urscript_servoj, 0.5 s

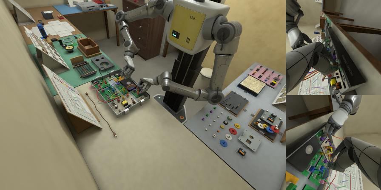R joints 28 65 -76 130 -8 -31 5, 487 -156 117, 70 1 -72, -1 100 0, 10, tips 16 32 134, 16 70 136, 7 47 80, -11 43 71. L joints 4 23 -39 116 -160 44 123, 446 -22 42, 73 -2 -69, -2 100 -6, 0, tips 17 -39 134, 18 -61 134, 7 -49 67, -12 -47 60. Torso joints 819. Base. Camera 896 491 760, -47 -48 -74, -77 63 7
servoj([0.4913, 1.1426, -1.3192, 2.2703, -0.1434, -0.5339, 0.0924]) # right
rq_move(231) # right
set_thumb([0.016, 0.032, 0.134]) # right
set_index([0.016, 0.070, 0.136]) # right
set_middle([0.007, 0.047, 0.080]) # right
set_ring([-0.011, 0.043, 0.071]) # right
servoj([0.0614, 0.3978, -0.6874, 2.0327, -2.8007, 0.7681, 2.1524]) # left
rq_move(255) # left
set_thumb([0.017, -0.039, 0.134]) # left
set_index([0.018, -0.061, 0.134]) # left
set_middle([0.007, -0.049, 0.067]) # left
set_ring([-0.012, -0.047, 0.060]) # left
set_torso([0.819])
set_base([0.000, 0.000, 0.0000])

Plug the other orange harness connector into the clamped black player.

servoj([0.4942, 1.1429, -1.3198, 2.2691, -0.1401, -0.5327, 0.0924]) # right
rq_move(232) # right
set_index([0.016, 0.069, 0.135]) # right
servoj([0.0646, 0.3982, -0.6887, 2.0155, -2.7958, 0.7583, 2.1487]) # left
rq_move(254) # left
set_thumb([0.024, -0.076, 0.114]) # left
set_index([0.026, -0.026, 0.113]) # left
set_middle([0.006, -0.049, 0.067]) # left
